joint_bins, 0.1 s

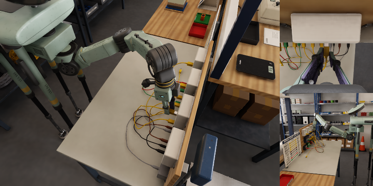R joints -23 117 75 65 -101 -105 -47, 818 -134 1092, 20 0 -98, 0 -100 0, 16. Torso joints 591. Base. Camera 856 -513 1664, -23 56 -79, 92 38 0

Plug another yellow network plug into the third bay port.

130 128 129 125 129 128 130 0 128 128 128 128
